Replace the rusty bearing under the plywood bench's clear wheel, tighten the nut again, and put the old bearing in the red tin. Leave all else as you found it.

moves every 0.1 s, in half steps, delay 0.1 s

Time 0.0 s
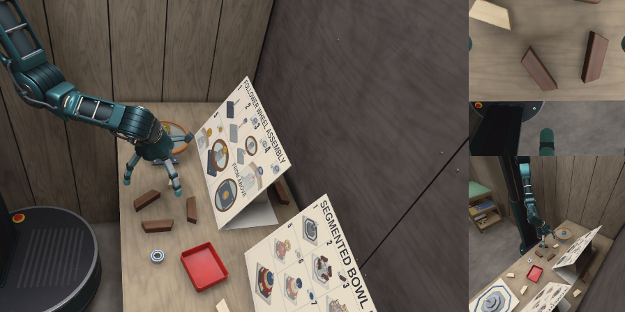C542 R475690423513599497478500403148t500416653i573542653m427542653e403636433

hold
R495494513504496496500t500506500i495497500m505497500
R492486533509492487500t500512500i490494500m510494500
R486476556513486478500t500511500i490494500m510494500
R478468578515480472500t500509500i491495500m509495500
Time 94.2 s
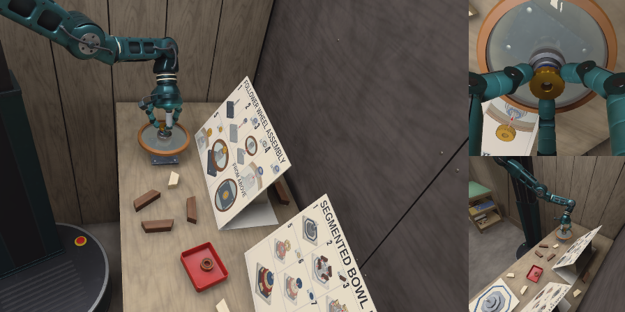C542 R471692480500600500463500593033t500475652i522513653m478513652e420613451

R501500497510410506500t500497499i503502499m496502500
R502500499509396509500t500497499m498501500
R502500499508386512500t500498500i503502500
R502500499506382513500t500498500m499500500
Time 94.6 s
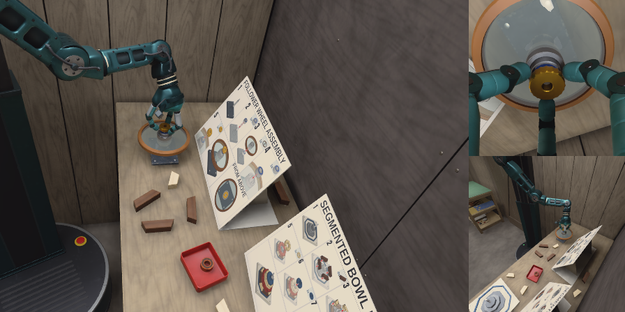C542 R471692480491600504412490547040t500472652i524514652m475514652e413623441

R503502501504382512500
R501502502500382513500t500499500
R501500502498400510500
R503500501500446504500
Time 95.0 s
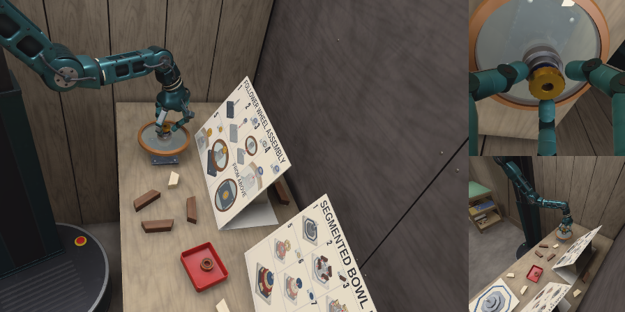C542 R471692480482598493409480465042t500470652i526515652m475515652e414624437

R500500500501484502500m499500500
R499500498500498500500
hold
Rt500503500i496498500m503498500
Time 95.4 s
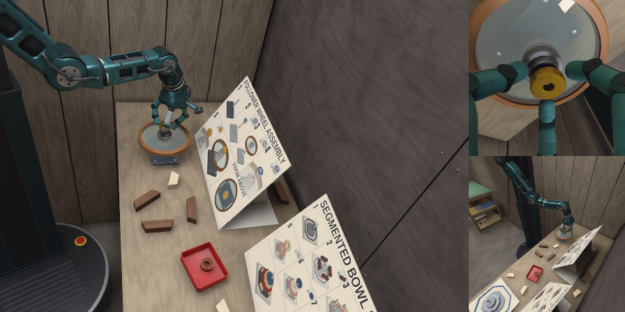C542 R472692480482598490415480451042t500470652i526515652m474515652e415624437

hold
Rt500504500i496498500m504498500
Rt500504500i496498500m504498500
Ri496498500m504498500
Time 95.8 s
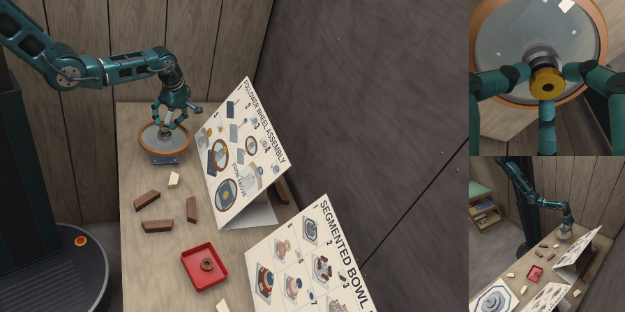C542 R472692480482598490415480451035t500474652i522513652m477513652e415624437

Rt500499501i499500500m501500500
Rt500505498i492495496m508496497
Rt500513495i483490491m517490492
Rt500519491i476486486m524486486
hold
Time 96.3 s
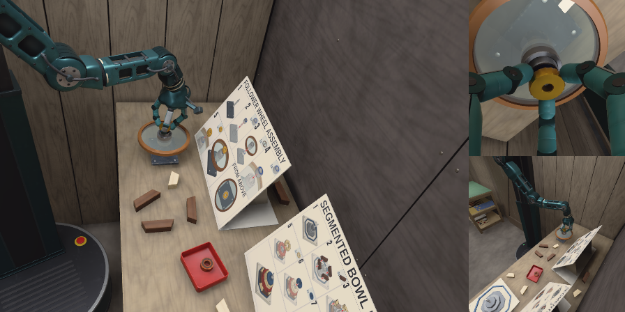C542 R472692480482598490415480452030t500476652i520512652m480512652e415624437

R500500500500518500500m522487487
R501500497498564501500
R500500496498602501500
R500500496500616500500
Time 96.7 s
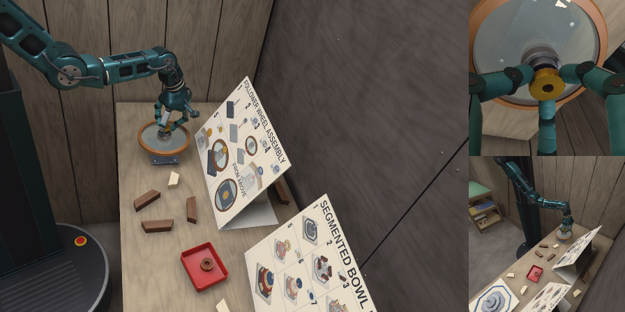C542 R472692479479598498403479490030t500476651i520511652m480512652e415623438

R498500496500618500500
R498500496500620500500
R498500496500620500500
R496500497498618501500
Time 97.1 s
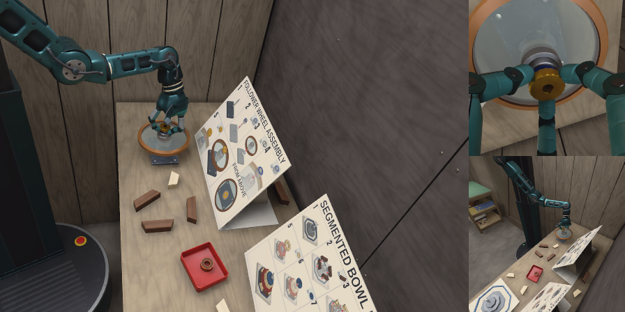C542 R471692479485598516431478569030t500477651i520511652m480512652e417620441

R496500497498618501500
R497500499498618501500
R497498499500618500500
R497498499500618500500
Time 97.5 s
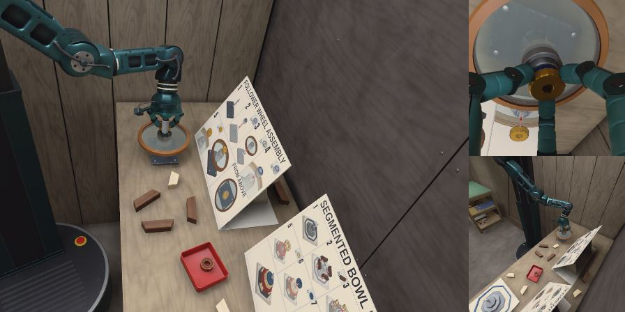C542 R471692479502598521509479597030t500477651i520511652m480512652e421616444

R497500499501620502500
R498500501501620502500
R498498501500618500500
R498498501500618500500
